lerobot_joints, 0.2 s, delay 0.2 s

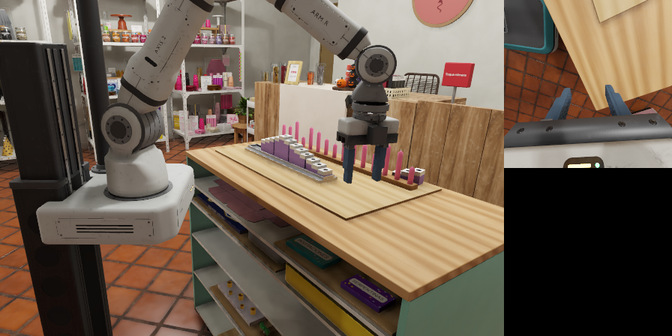R joints 14 27 101 0 53 62, 574 -130 167, 0 0 -100, 97 23 0, 56. Torso joints 536. Base. Camera 339 -823 409, 0 95 -31, 100 0 1
{"j1.pos": 14.2, "j2.pos": 26.7, "j3.pos": 100.8, "j4.pos": 0.0, "j5.pos": 52.6, "j6.pos": 62.5, "grip.pos": 51, "t1.pos": 535.7, "forward.pos": 0.0, "left.pos": 0.0, "turn_left.pos": 0.0}

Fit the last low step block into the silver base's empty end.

{"j1.pos": 14.0, "j2.pos": 26.6, "j3.pos": 100.9, "j4.pos": -0.1, "j5.pos": 52.5, "j6.pos": 62.8, "grip.pos": 51, "t1.pos": 535.7, "forward.pos": 22.1, "left.pos": -0.7, "turn_left.pos": 2.4}
